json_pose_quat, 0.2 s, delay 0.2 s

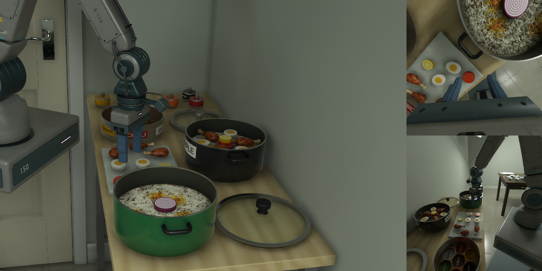R 423 7 119, 0 0 -100, -10 -99 0, 57. Base. Camera 885 -1059 668, -23 89 -39, 96 28 7
{"arm": {"position": [0.423, 0.007, 0.119], "rotation": [0.000, -0.999, 0.052, 0.000], "gripper": 0.057}, "base": [0.000, 0.000, 0.000]}

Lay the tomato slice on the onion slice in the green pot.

{"arm": {"position": [0.392, 0.033, 0.052], "rotation": [0.002, -0.999, 0.052, 0.002]}}
